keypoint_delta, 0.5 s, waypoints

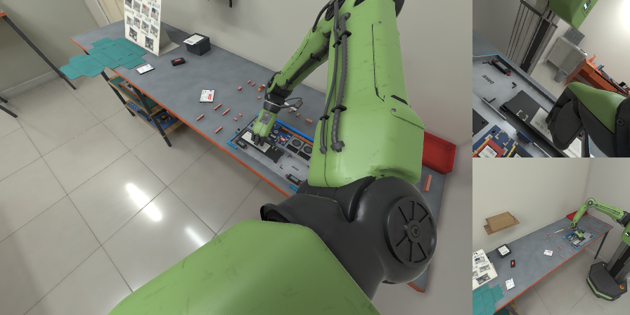R 105 541 393, -3 100 -6, -54 -6 -84, 0, tips 21 44 80, 17 47 124, 6 43 75, -10 40 66. Base. Camera 568, 0 86 52, 100 0 0

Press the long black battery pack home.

R499504499501501501501501501t500500500i499504501m500500500r500500500 B500500500
